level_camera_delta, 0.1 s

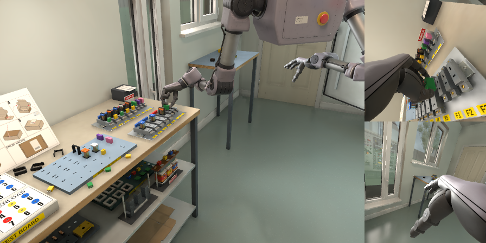R 596 444 1492, -48 81 34, -5 -42 91, 96, tips 15 -12 123, 26 105 124, 5 106 125, -16 106 122, -40 102 103. L -106 581 1409, -30 81 -50, 93 13 -35, 16, tips 17 -23 124, 22 -66 127, 5 -42 112, -11 -40 66, -27 -38 59. Base. Camera 655, -1 44 90, 100 3 0

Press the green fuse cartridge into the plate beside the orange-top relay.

R500500500i500500500r500500500 L501503499500500500485t502486497i499513496m500501500r500500500l500500500 B500500500
